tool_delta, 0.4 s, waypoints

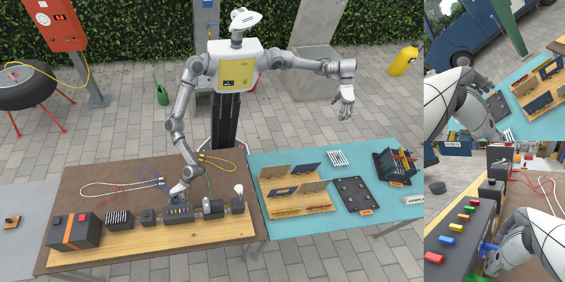R -186 1260 495, 14 85 -51, -99 10 -10, 3, tips 18 37 121, 19 64 123, 7 49 68, -11 46 60. L 701 871 895, 0 100 0, -14 0 99, 104, tips 9 10 133, 25 -112 135, 6 -113 135, -11 -113 131. Base. Camera 2114, 0 79 61, 100 -1 0

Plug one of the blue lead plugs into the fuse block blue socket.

R497500483500500499508t499494501i499507501m500500507r500497508 L500501500 B500500500
